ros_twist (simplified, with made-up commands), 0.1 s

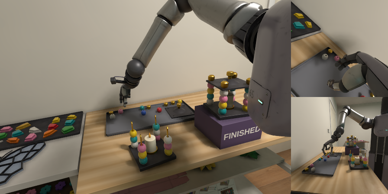R 525 -361 944, 19 11 -98, 50 -87 0, 34, tips 12 16 104, 20 63 106, 5 63 105, -8 34 55. Base. Camera 255 316 1239, 22 -91 -36, -98 -20 -9

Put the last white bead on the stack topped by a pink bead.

twist: {linear: {x: 0.091, y: -0.074, z: -0.043}, angular: {x: 0.00, y: -0.12, z: -0.68}}
gripper: {position: 0.035}
thumb: {thumb_x: 0.000, thumb_y: 0.000, thumb_z: 0.000}
index: {index_x: 0.000, index_y: 0.000, index_z: 0.000}
middle: {middle_x: 0.000, middle_y: 0.000, middle_z: 0.000}
ring: {ring_x: 0.000, ring_y: 0.000, ring_z: 0.000}
cmd_vel: {linear: {x: 0.000, y: 0.000}, angular: {z: 0.00}}
